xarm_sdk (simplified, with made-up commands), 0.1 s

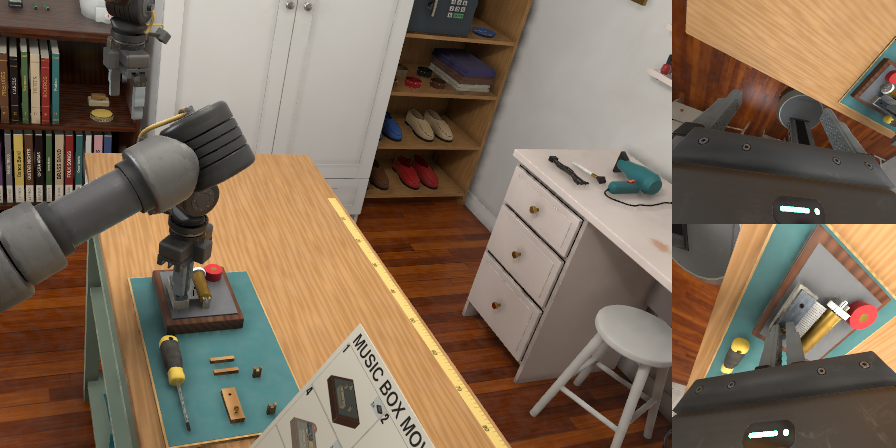R 510 -62 77, 0 0 -100, 84 54 0, 8. L 546 319 278, 0 0 -100, 0 -100 0, 110. Base. Camera -24 -1012 910, 59 63 -51, 79 -58 20
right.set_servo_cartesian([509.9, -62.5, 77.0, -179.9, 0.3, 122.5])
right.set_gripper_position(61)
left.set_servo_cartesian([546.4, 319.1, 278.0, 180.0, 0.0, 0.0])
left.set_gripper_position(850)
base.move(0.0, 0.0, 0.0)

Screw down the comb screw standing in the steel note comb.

right.set_servo_cartesian([509.7, -62.1, 76.8, -180.3, 0.0, 90.2])
right.set_gripper_position(0)
left.set_servo_cartesian([546.3, 319.4, 277.9, 180.0, 0.0, 0.0])
base.move(0.1, 0.0, 0.0)
